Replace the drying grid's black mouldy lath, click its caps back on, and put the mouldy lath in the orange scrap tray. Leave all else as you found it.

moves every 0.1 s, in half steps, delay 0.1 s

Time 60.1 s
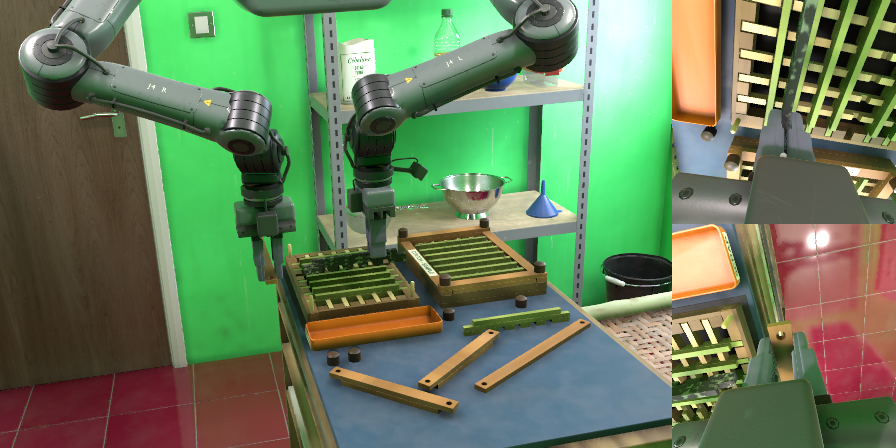C519 R465623541500600500402500480019e396530528 L512622557500600500480500598007e581529549

L521504398
L518526407
L516552423e490516506
L509566453e483528511
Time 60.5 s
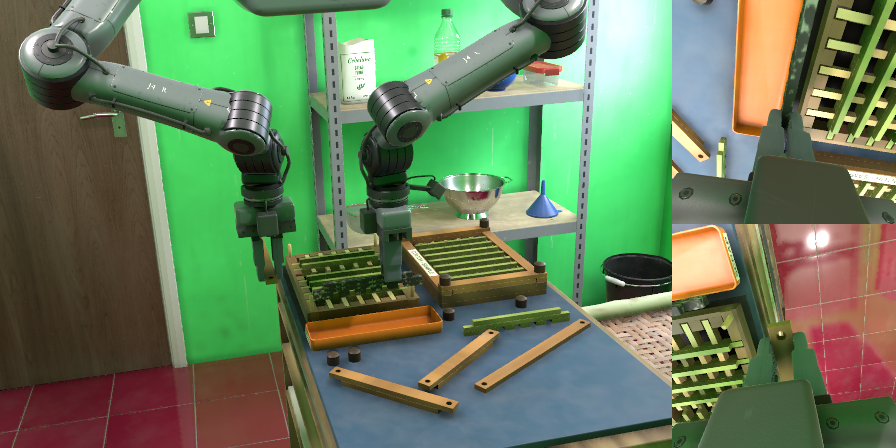C519 R465623540500600500402500480019e396530528 L517626535500600501480500598007e582524546

L504568480497498501500e481526510
L501552494e484522509
L500534500
L499518502
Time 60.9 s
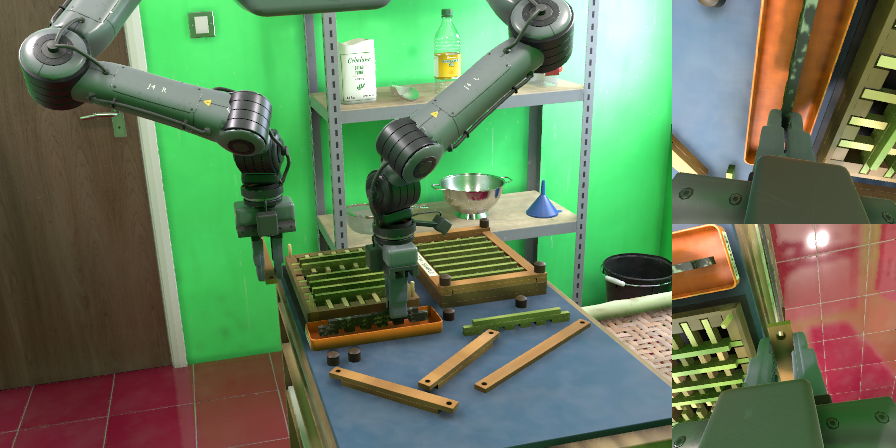C519 R465623541500600500402500480019e396530528 L518639530500600500479500598007e578529548

hold
hold
L500502500500500500515
hold
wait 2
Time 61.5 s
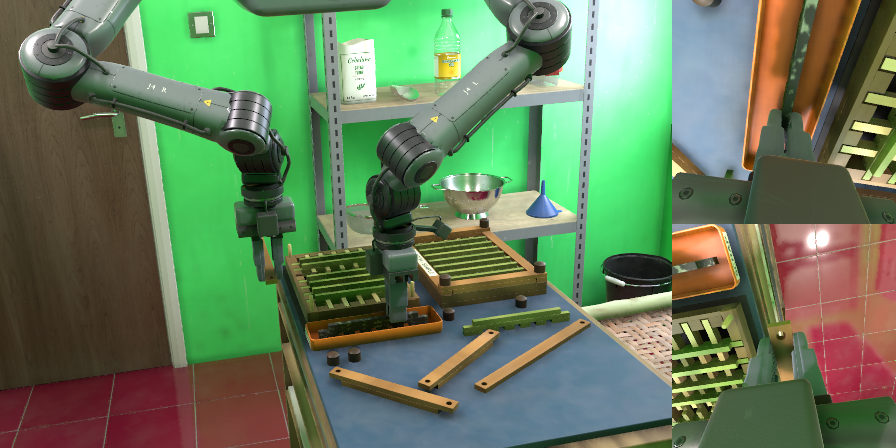C519 R465623541500600500402500480019e396530528 L518640531500600500479500598007e578530549

hold
hold
L500496500
L500486500
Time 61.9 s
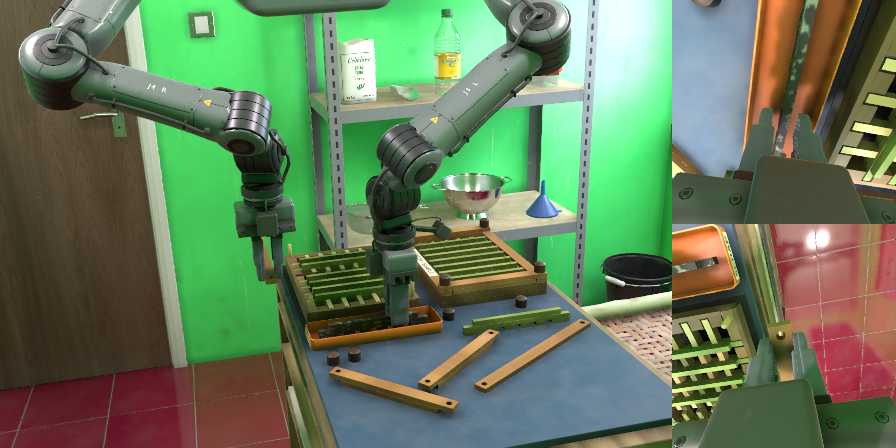C519 R465623541500600500402500480019e396530528 L518641531500600500479500598022e578530549

L503478499
L516474500
L534476500
L562482499
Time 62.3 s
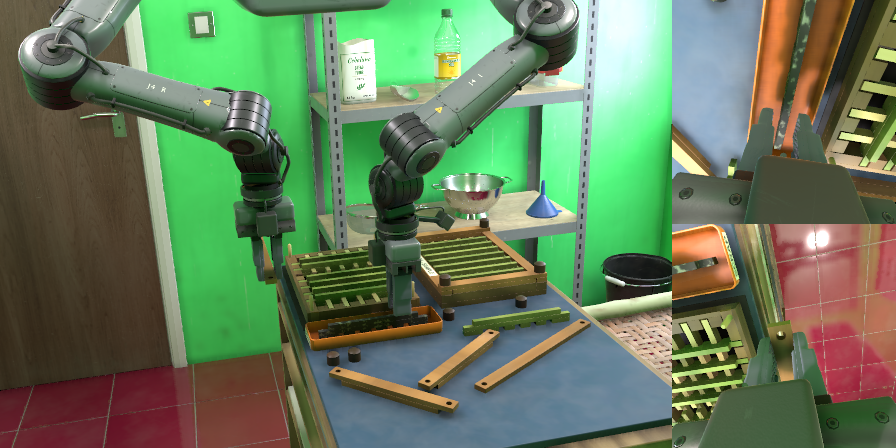C519 R465623541500600500402500480019e396530528 L520636531500600499479501598022e581528548

L585486498
L597490497e572468522
L600492499502502501500e570466526
L600494499e567468531
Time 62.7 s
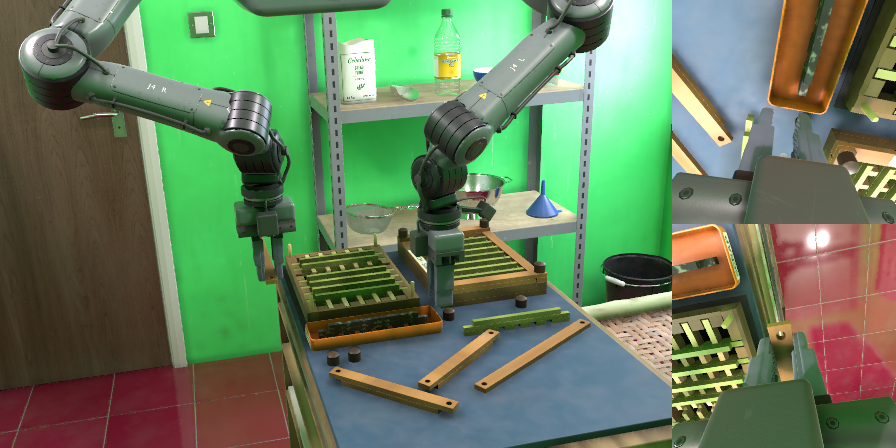C519 R465623541500600500402500480019e395530528 L539633530500600500479500598022e594523552

L601494497
L601494497
L600498499
L593502500
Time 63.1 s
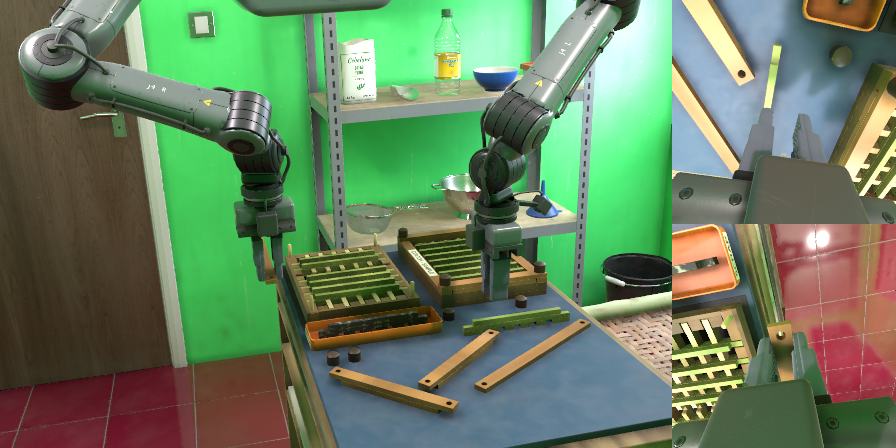C519 R465623541500600500402500480019e395530528 L561632530500600500480500598022e609516560

L582506499
L556512496e516488513
L532516499
L513510498
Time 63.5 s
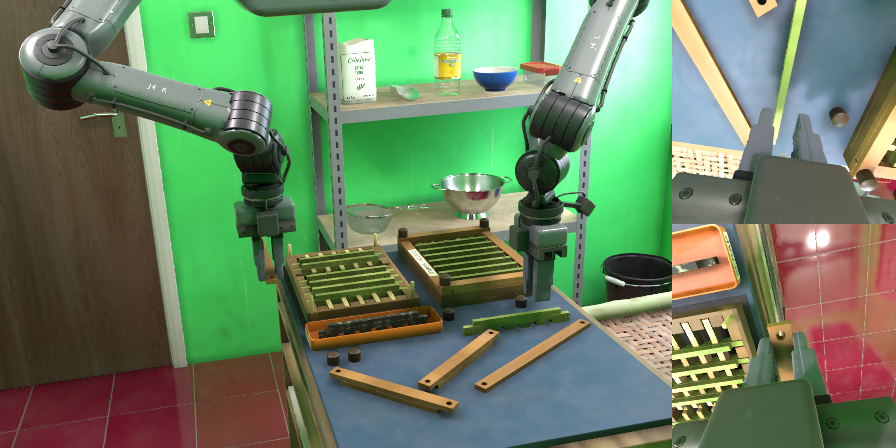C519 R465623541500600500402500480019e396530528 L577633530500600500480500598022e616512567

hold
hold
hold
hold
L499514497
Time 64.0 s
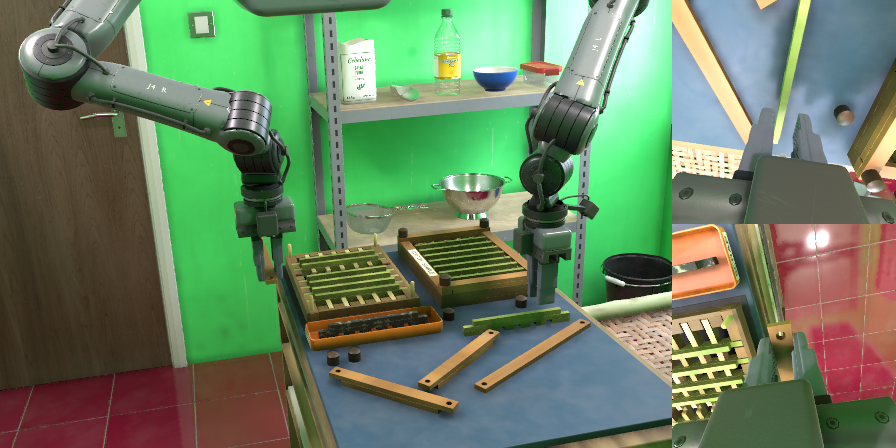C519 R465623541500600500402500480019e396530528 L577634530500600500480500598022e616512567

L500528496500502500500
L499532497
L500528500
L500518500
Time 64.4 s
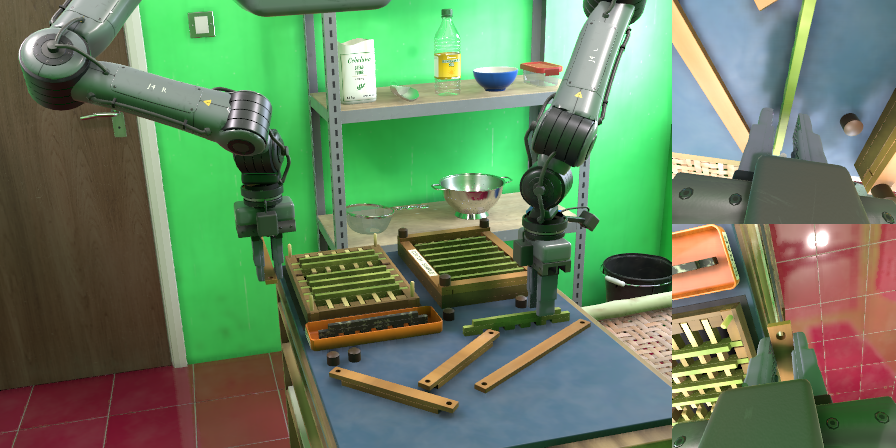C519 R465623541500600500402500480019e396530528 L577640529500600500481500598022e614515566

L500506500
hold
L500498500500500500478
hold
L500500500
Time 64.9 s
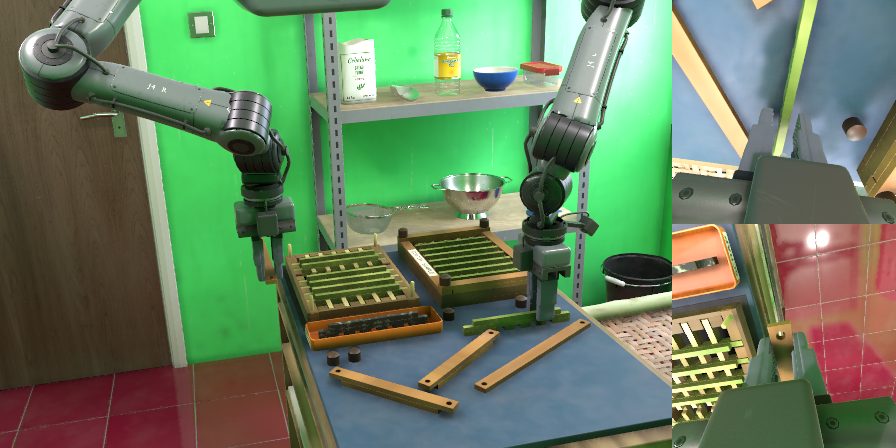C519 R465623541500600500402500480019e396530528 L577641529500600500481500598022e613516566

hold
hold
hold
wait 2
L500486500
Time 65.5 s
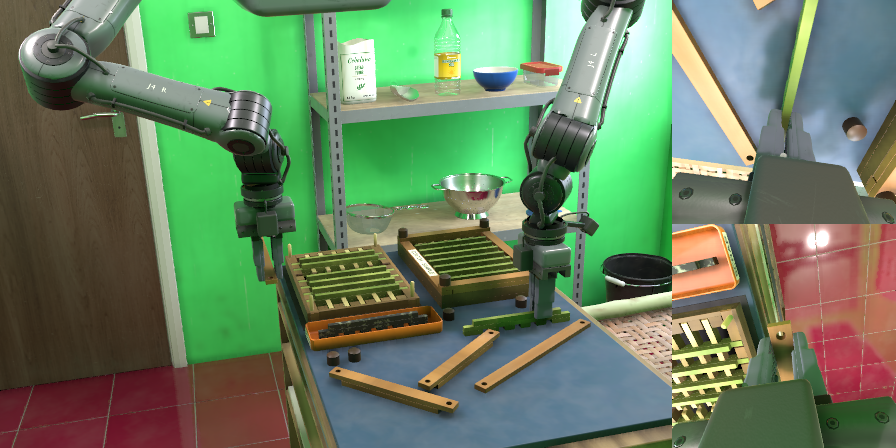C519 R465623541500600500402500480019e396530528 L577641529500600500481500598007e613516566

L498470504
L488450510
L473436522
L451440537
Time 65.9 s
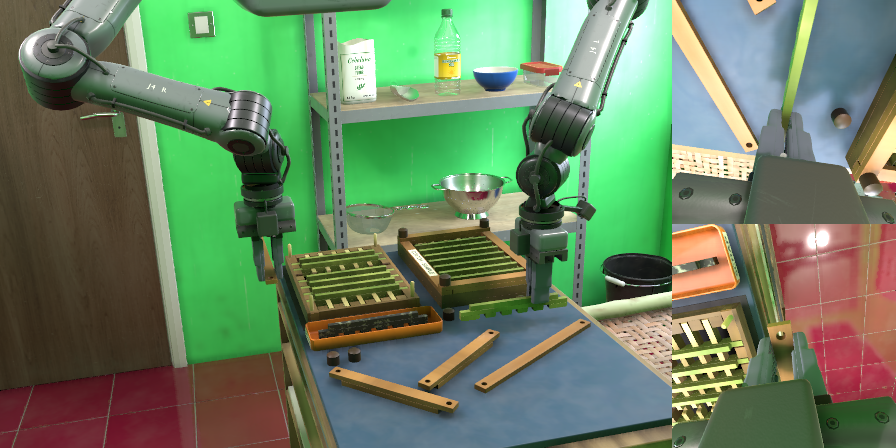C519 R465623541500600500402500480019e396530528 L575633531500600500481500598007e616513567

L434456551e504488497
L422474561
L419486563
L418492565
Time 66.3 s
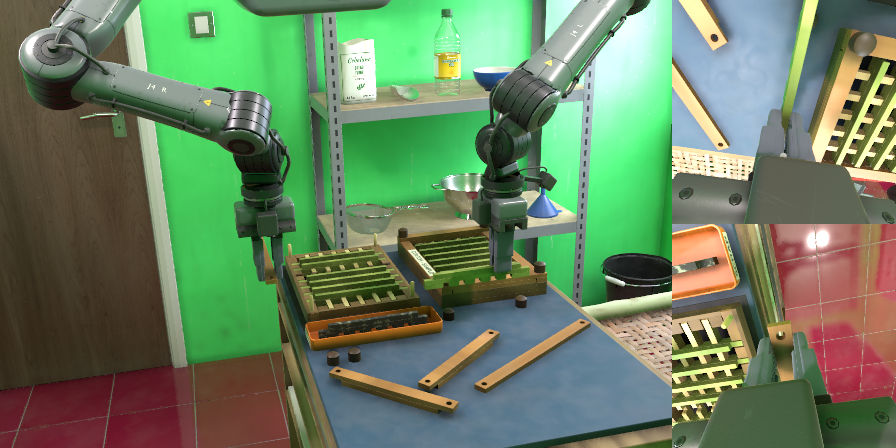C519 R465623541500600500402500480019e396530528 L561624542500600500481500598007e617511568

L418494565500500500500
L421494564
L421496564e452536472
L418496565
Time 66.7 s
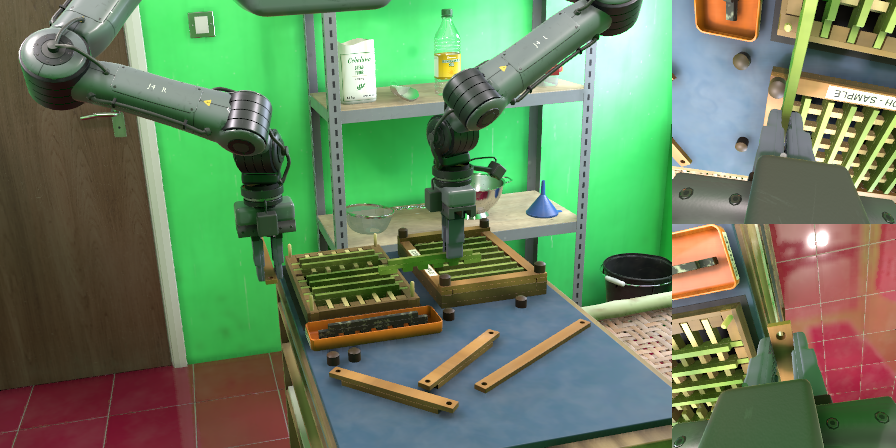C519 R465623541500600500402500480019e396530528 L543623557500600500481500598007e611518564

L419494563
L420494566
L419496563
L419504563
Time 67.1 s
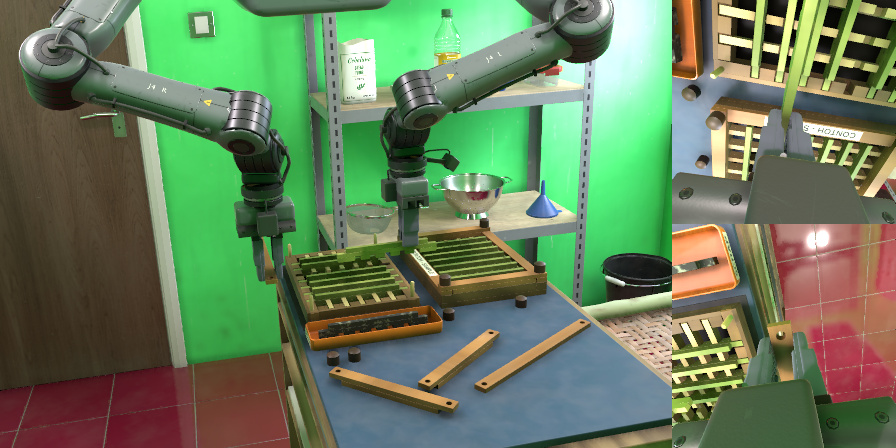C519 R465623541500600500402500480019e396530528 L525622571500600500481500598007e597528559

L422514561e407550491
L433530553
L449544541
L471544525
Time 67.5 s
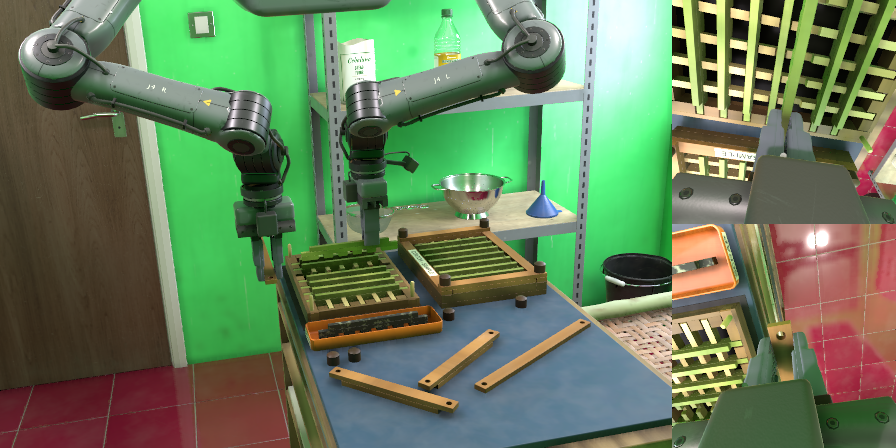C519 R465623541500600500402500480019e396530528 L509626583500600500481500598007e578539557

L488532510
L500516500
hold
L500500500
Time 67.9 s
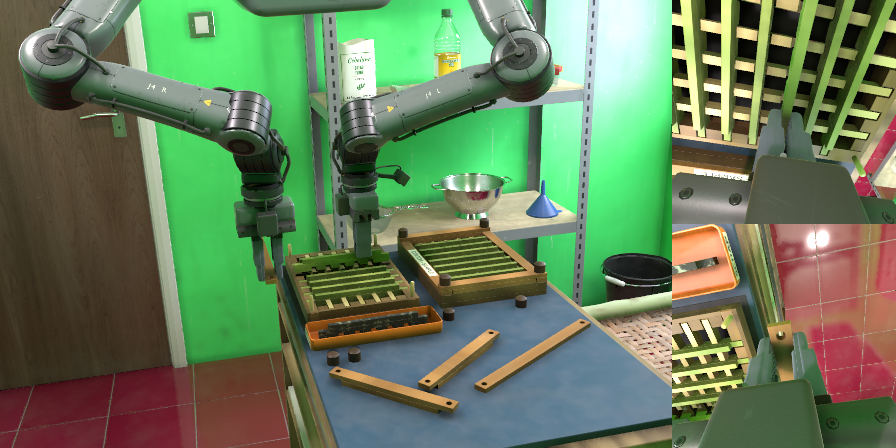C519 R465623541500600500402500480019e396530528 L506632585500600500481500598007e575543560

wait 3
L502502501
L504504500
L504508500
L503512499
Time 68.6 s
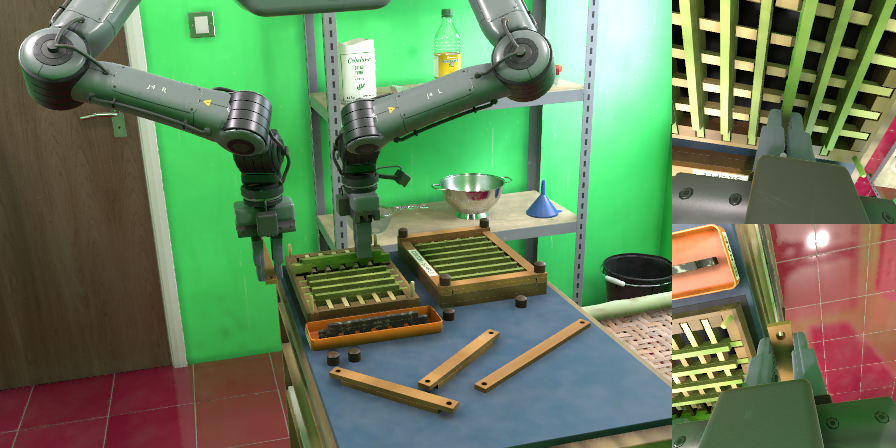C519 R465623541500600500402500480019e396530528 L506633585500600500481500598007e575543560

L500516500
L499518502
L500518500
L500516500
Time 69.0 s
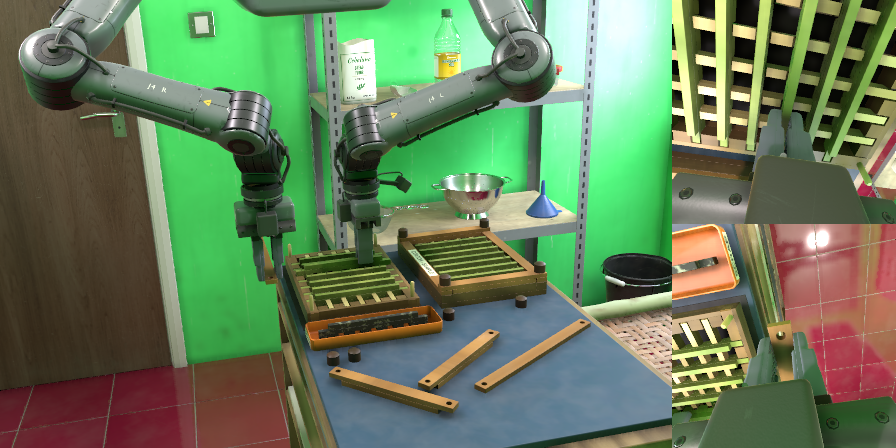C519 R465623541500600500402500480019e396530528 L507636585500600500481500598007e575543561

L500510500
L500504500
hold
hold
L500502500500500500515
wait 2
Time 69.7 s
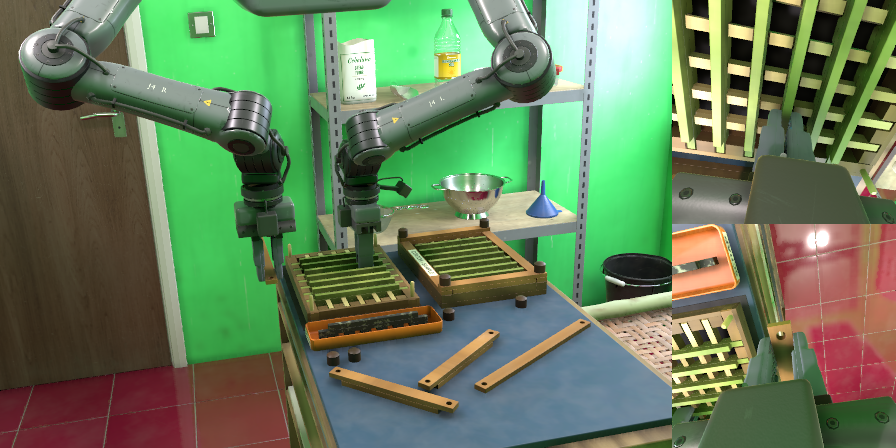C519 R465623541500600500402500480019e396530528 L507638585500600500481500598007e575543561

hold
hold
hold
L500492500
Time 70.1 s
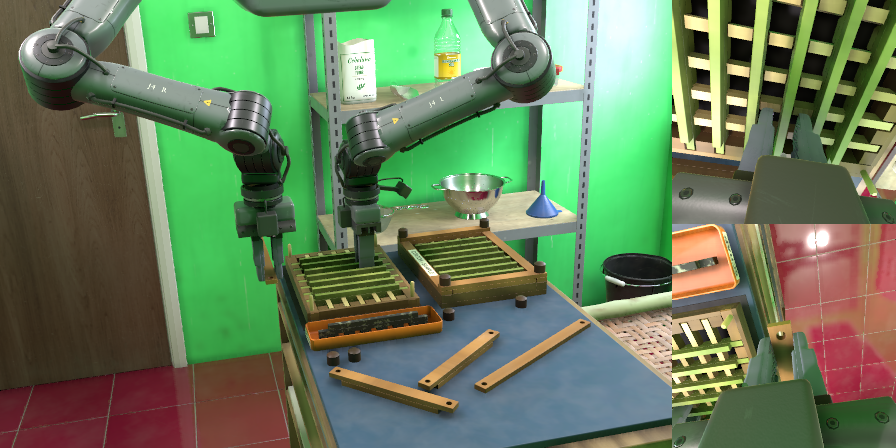C519 R465623541500600500402500480019e396530528 L507639585500600500481500598022e575544561

L500480500e498494492
L504466488500496500500
L512456470500492500500
L523462444500488500513
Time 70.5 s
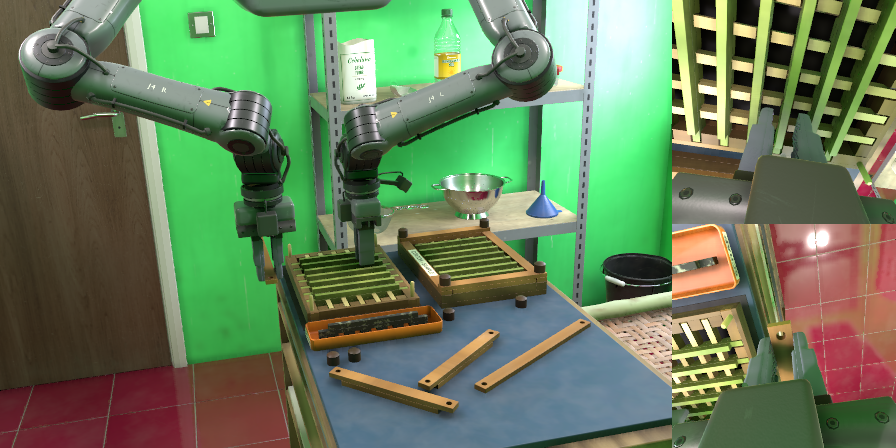C519 R465623541500600500402500480019e396530528 L507634584500600500480500598022e576542560

L533476420500488500500
L539488405501488498500
L539496401501488498500e535460480
L538502403500488500500e532462483
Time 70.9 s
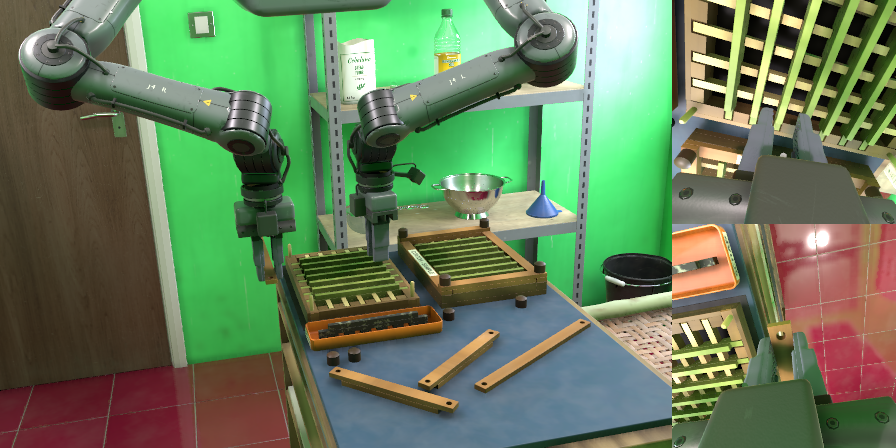C519 R465623541500600500402500480019e395530528 L514628568500600500471500596029e584535556

L538504403500488500500e529468488
L540504404500486500500e523472492
L538502403500486500500e516474491
L539502401498488499500e511476488
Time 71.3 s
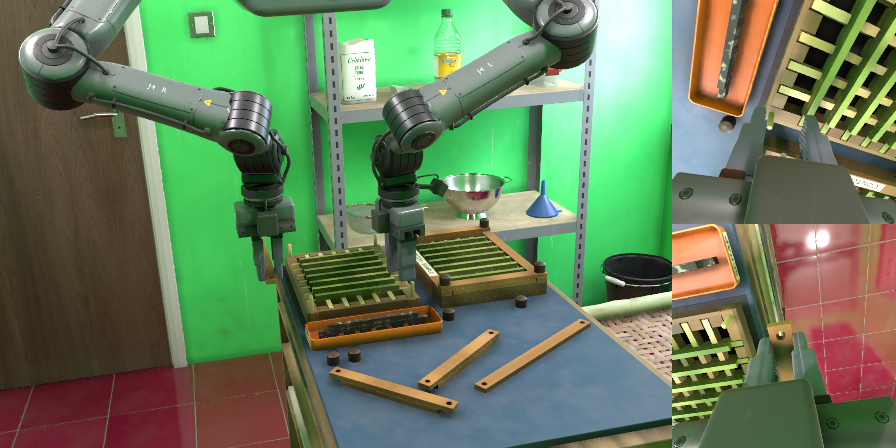C519 R465623541500600500402500480019e396530528 L522629547500600501462499592035e590528553

L538502403497488501500e505480487
L539504405500488500500e499482486
L540504404500488500500e491484484
L537502402500488500500
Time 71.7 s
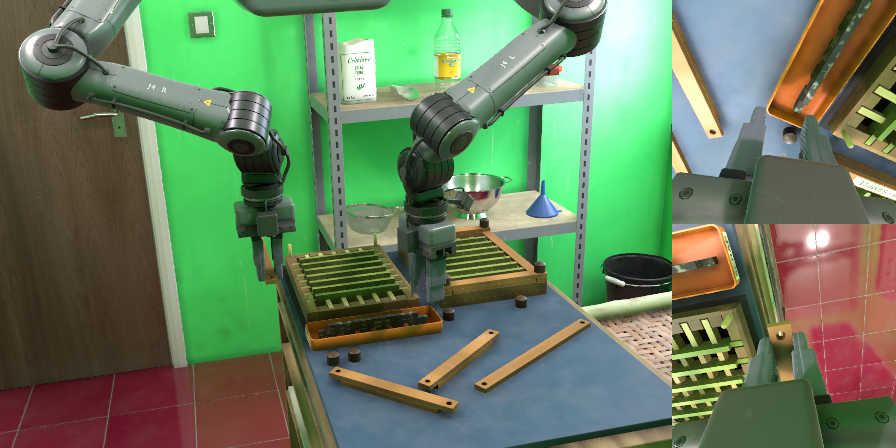C519 R465623541500600500402500480019e396530528 L532630526500600500453500588035e591523550

L539502401500488500500
L538504403500488500500
L540508404498486499500
L537516409498486499500
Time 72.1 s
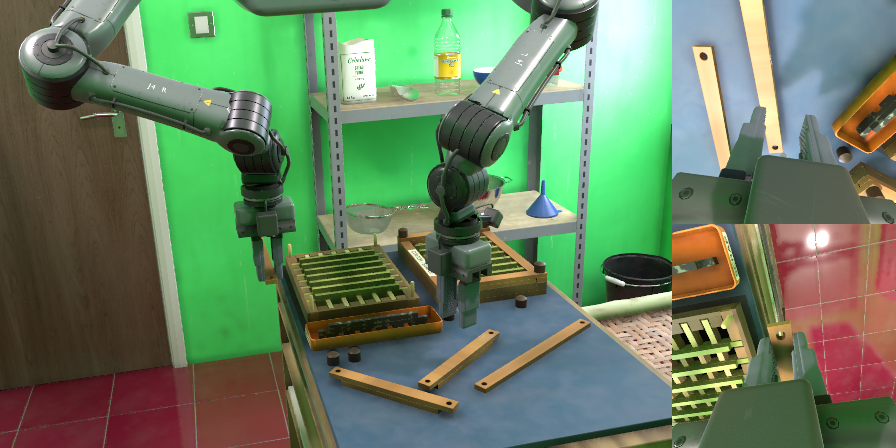C519 R465623541500600500402500480019e396530528 L540630504500600501445499584035e586521546

L533528420500488500500
L525534441500488500500
L512532468498488499500
L507524488498490499500
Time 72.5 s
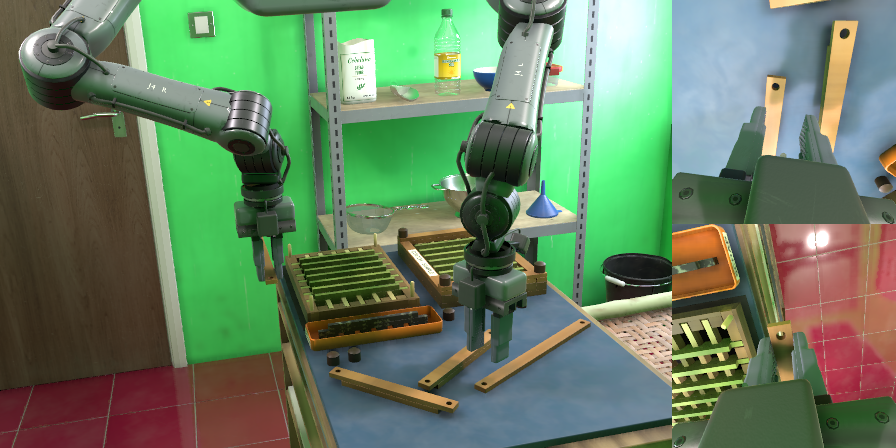C519 R465623540500600500402500480019e396530528 L547635487499600501437499578035e571523541

hold
hold
hold
hold
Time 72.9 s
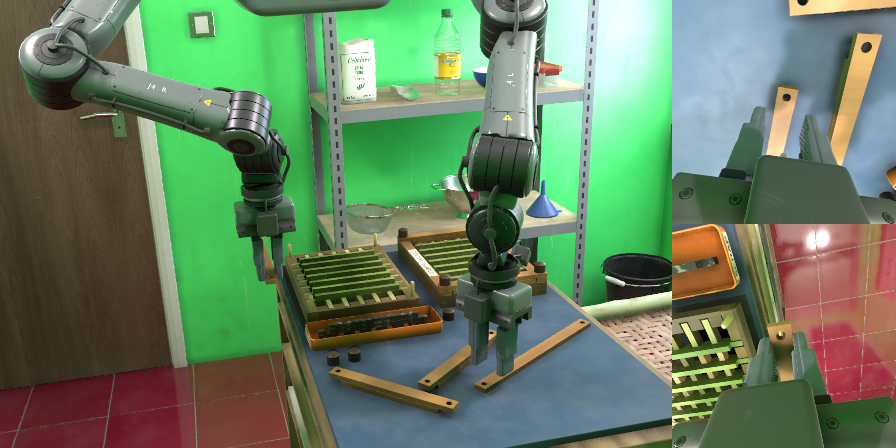C519 R465623541500600500402500480019e396530528 L548638485500600500434500575035e566525541

L500514500
L500526500
L497532501
L500528500e436518505
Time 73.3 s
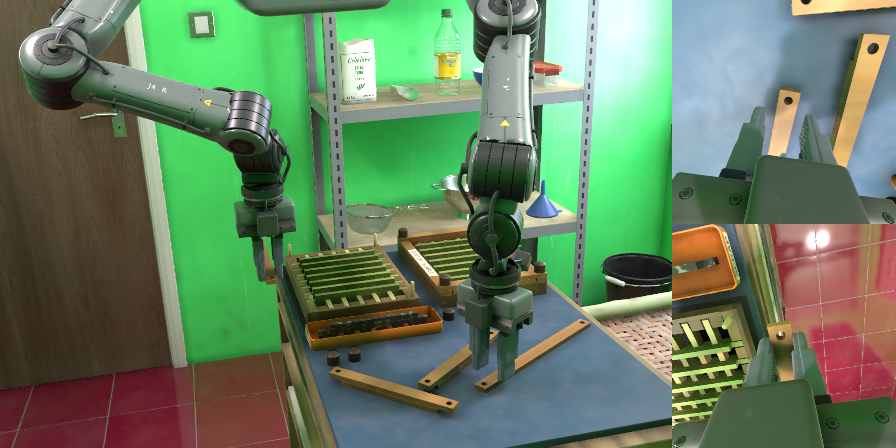C519 R465623541500600500402500480019e396530528 L548641485500600500434500575035e562526542

L500516500
hold
hold
L500500500500500500465
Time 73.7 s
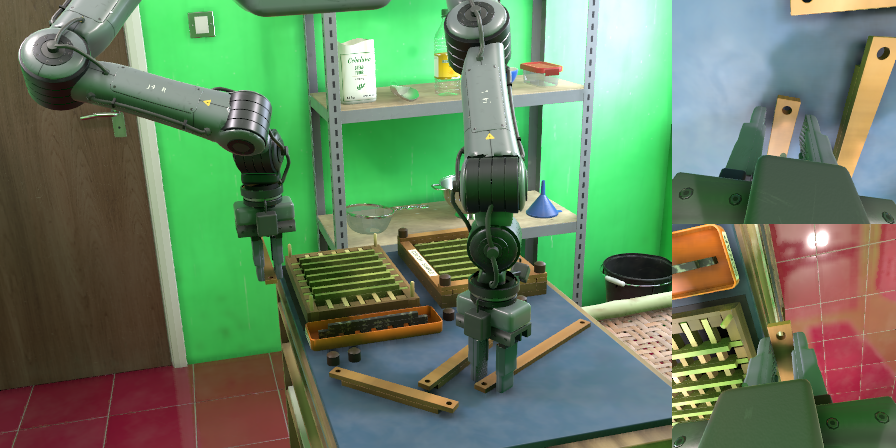C519 R465623541500600500402500480019e396530528 L548645485500600500434500575035e553529542

L498500499
hold
hold
hold
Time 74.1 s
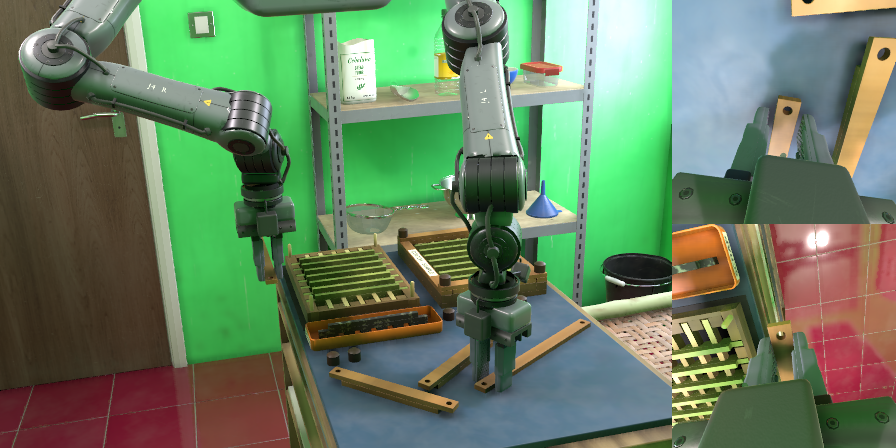C519 R465623541500600500402500480019e396530528 L548645485500600500434500575023e552529542

hold
hold
hold
R506500501 L501488503500494500500
R514502503 L499474506500488500500
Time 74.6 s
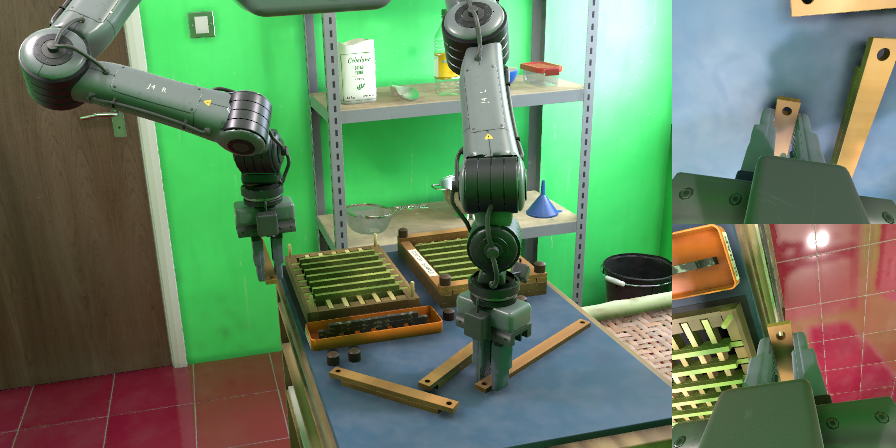C519 R465623541500600500402500480019e396530528 L548645485500600500433499575019e552529542

R525504504 L498462517500482500500
R527504505 L489458533500478500500
R530506507 L484458548500476500500
R544510507e543514491 L477462569502472501500e578496528
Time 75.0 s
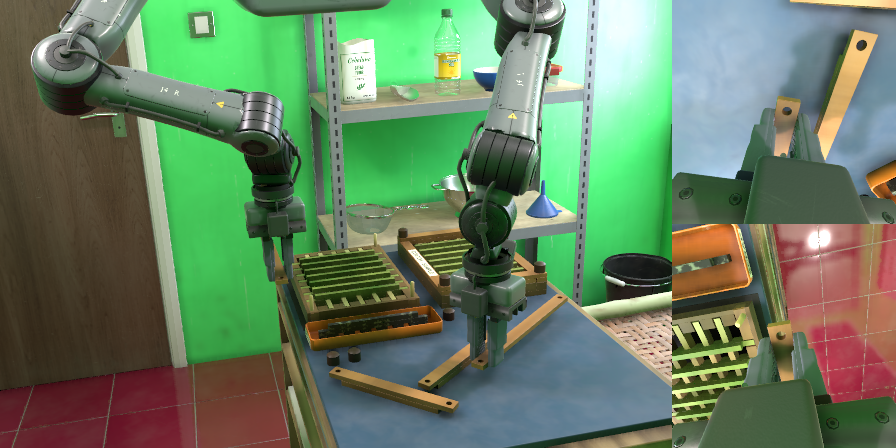C519 R470623542500600500402500480019e400532528 L547637490500600500423501564019e573526544

R547512509e549514492 L469468588502470501500e570504535
R541516508 L468472594500468500500e558512540
R528518506 L465478595500468500500e545516540
R516516504 L464480597502468501500e535518537
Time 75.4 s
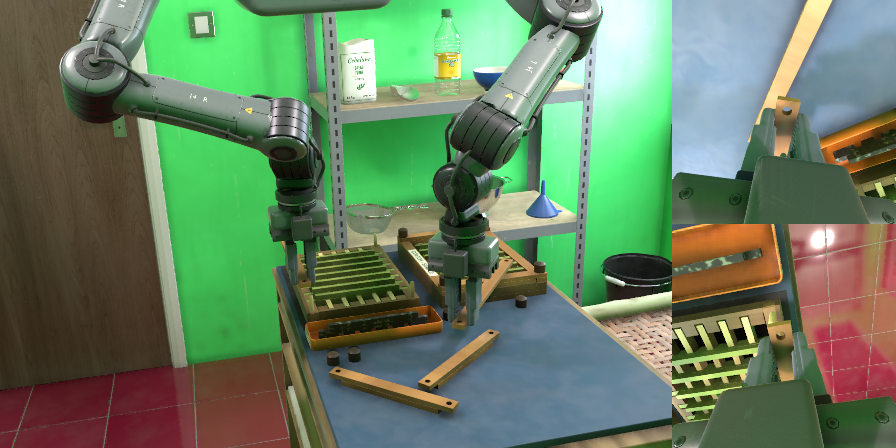C519 R480627543500600500402500480019e410535527 L540630509501600499410501544019e588526551

R506512501 L467480596502468501500e529520536
L467480596502468501500e521520534
L467482596502468501500e514520533
L468484594500468500500e506522531
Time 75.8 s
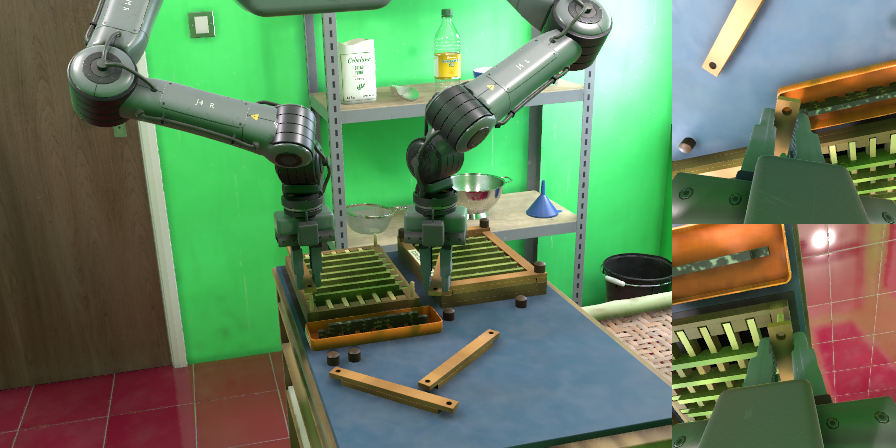C519 R481629544500600500402500480019e412537527 L533625530500600500402500521019e595531560

L469492592500468500500e501526528
L471506584502468501500
L478518567502468501500
L488526539501468498500
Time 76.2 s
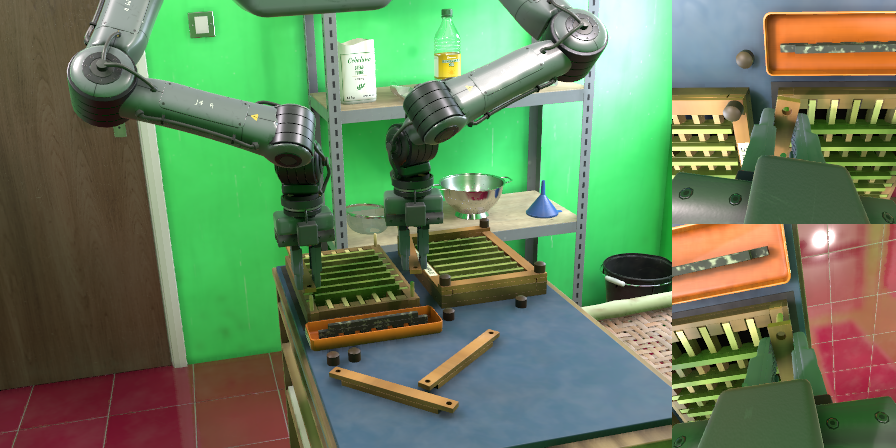C519 R481629544500600500402500480019e412537527 L526625549500600500400500496019e596536566

L494524515500472500500
hold
L502504501
L501500498500500500500
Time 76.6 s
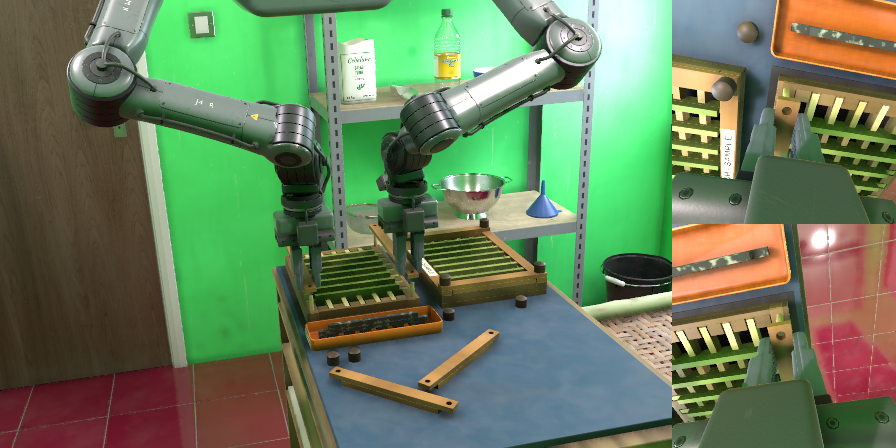C519 R481629544500600500402500480019e412537527 L525628552500600500402500481019e595540570

R500500500 L500500500
hold
L500502500
R502504501 L500504500
R502508501500502500500 L500508500
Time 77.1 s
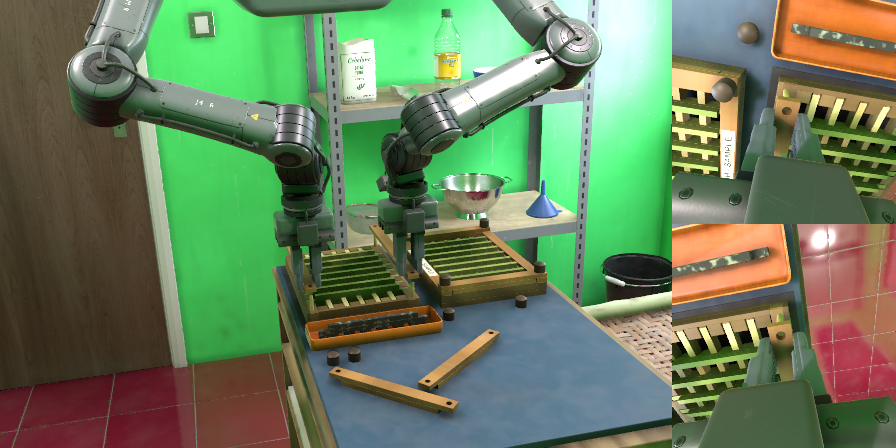C519 R481629544500600500402500480019e412537527 L525629552500600500402500481019e595540570

R502512501 L500512500
R500514500 L500514500
R500516500 L500514500
R500518500 L500518500
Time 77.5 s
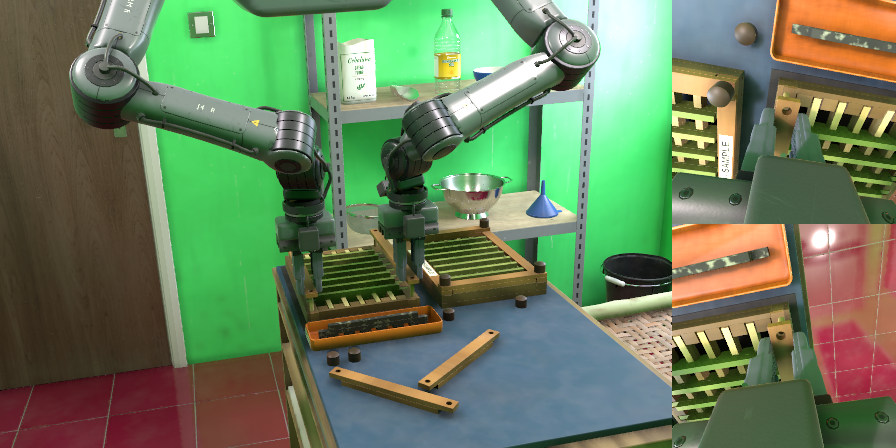C519 R481632544500600500402500481019e412538528 L525632552500600500402500481019e595541571

R500524500 L499524502
R500528500 L499528502
R500524500 L500524500
R500516500 L501516498
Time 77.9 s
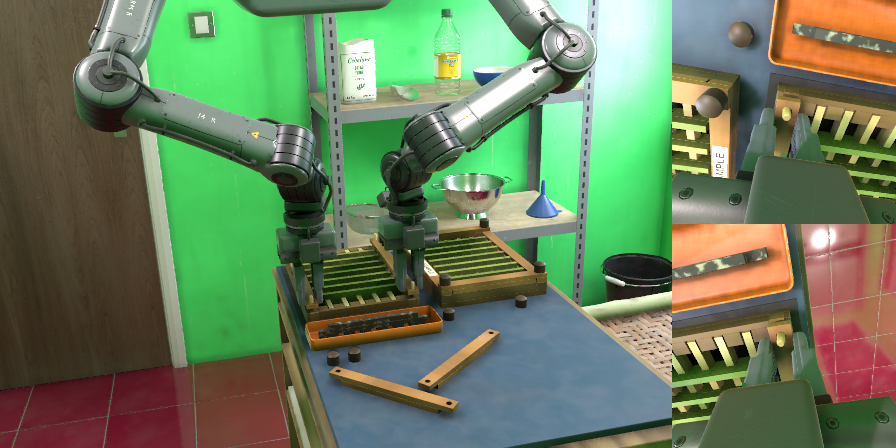C519 R481637544500600500402500481019e413540529 L525637552500600500402500481019e594542572

R500508500 L500508500
hold
hold
R500504500501500498516 L500504500500500500516
hold
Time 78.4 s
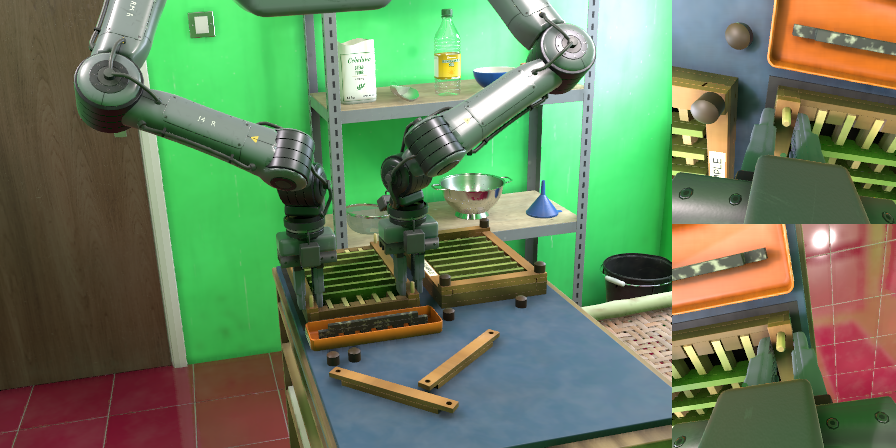C519 R481638544500600500402500481019e413540530 L525638552500600500402500481019e594542573

R500504500500500500500
hold
hold
hold
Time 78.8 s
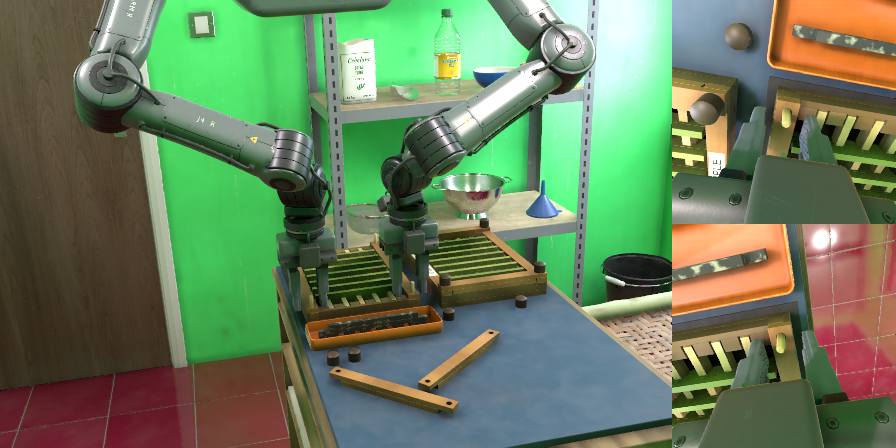C519 R481638543500600500402500481035e412540530 L525638552500600500402500481035e594542573

R499496502 L500496500
R499484502 L500484500
R503476495500496500500 L502468496500504500500e505486487
R505476482500486500500 L507454488500518500500
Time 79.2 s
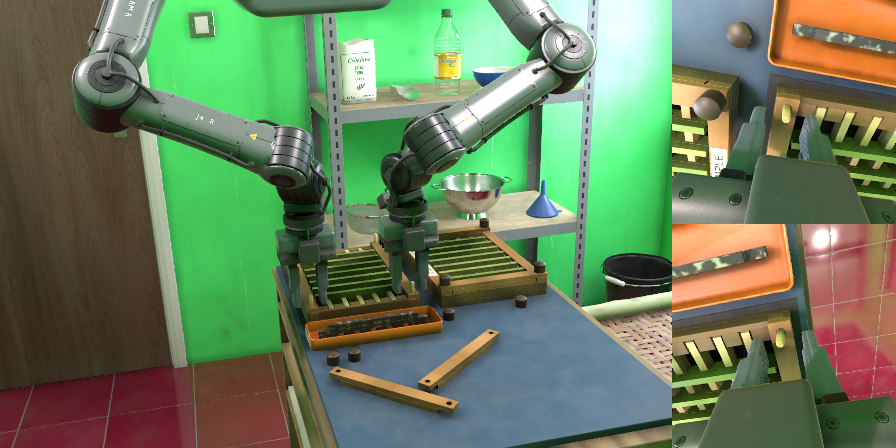C519 R481636544500600500402500480035e412540530 L525636552500600500402500481035e594542572

R513480464500478500500e516478474 L513454471500528500500
R521486439500474500500e529474468 L523470449500532500500
R530492418500470500500 L532488431501534498500
R535496405500470500500 L538502425501534498500
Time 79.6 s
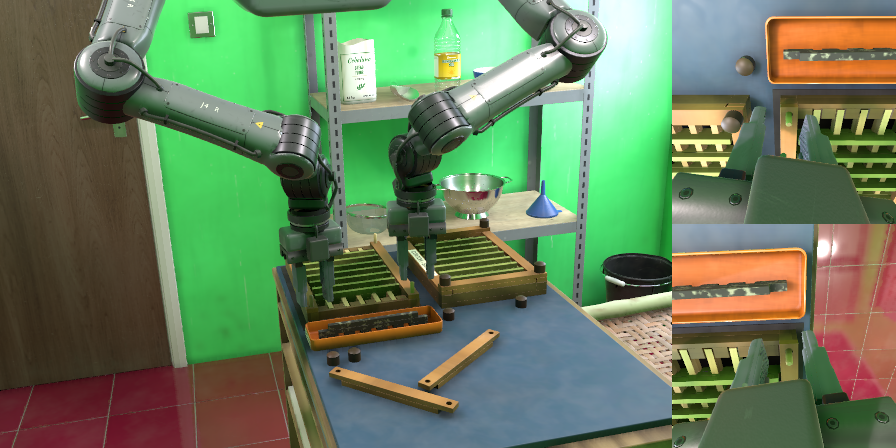C519 R485633534500600500407500464035e415535525 L529628544500600500400500502035e596537567

R535500401500470500500 L536508424500534500500
R533502400500470500500 L538510425500534500500
R535502401500470500500e559470475 L536512424500534500500
R535502401500470500500 L534514423500536500500
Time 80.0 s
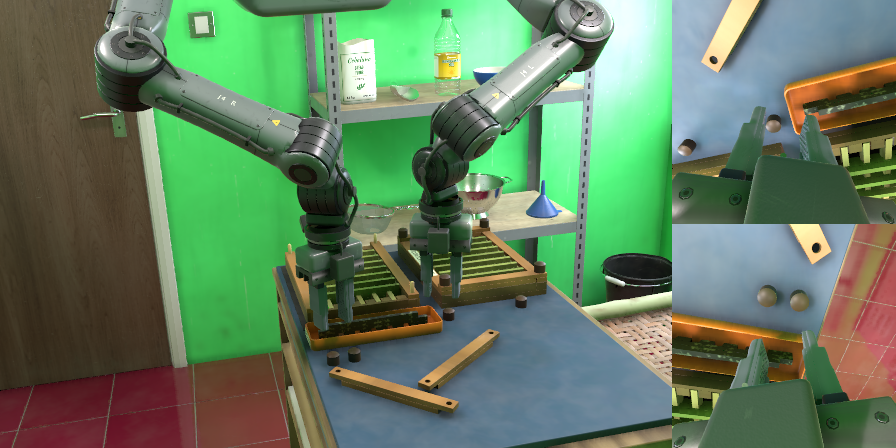C519 R492633512500600500418500443035e425530519 L537630528500600500404500528035e597531562

R534504402500470500500 L535514426500536500500
R529508411500470500500 L534518432500534500500e482482470
R525512427498470499500 L528520443500534500500e481484472
R515518451497470501500 L519520460499534502500e482490479
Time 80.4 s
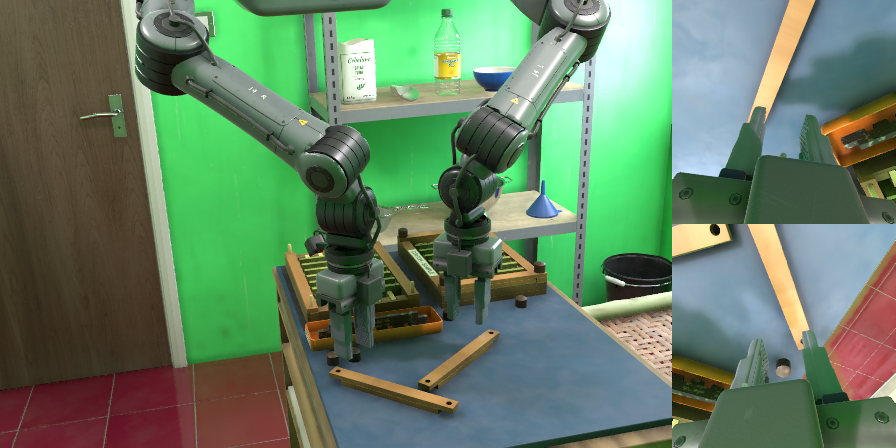C519 R500634492500600501433501426035e441525516 L545634512500600501415500552035e593527555

R507516474499474502500 L508518481500528500500
R503510490500486500500 L503510495498516499500
hold
hold
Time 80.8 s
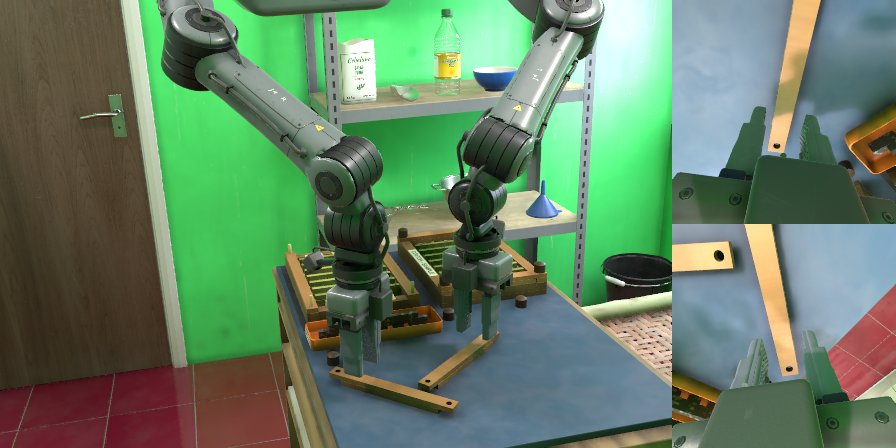C519 R501637486500600500445500417035e450524517 L547637508500600500425500566035e590526552

hold
R502508501 L500508500
R504516502 L500516500500498500500
R503526504 L501526503
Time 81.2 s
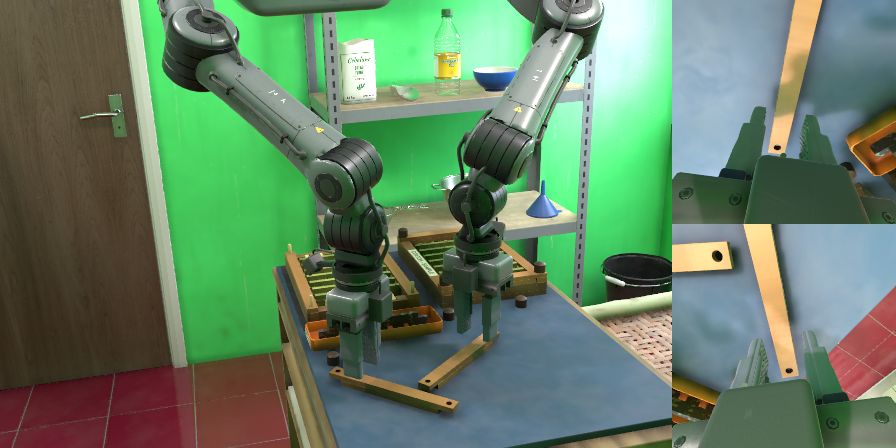C519 R502638486500600500445500417035e451525518 L547638508500600500425500566035e590526552

R502530501 L500532500
R500526500 L500528500
R500520500 L500520500
hold
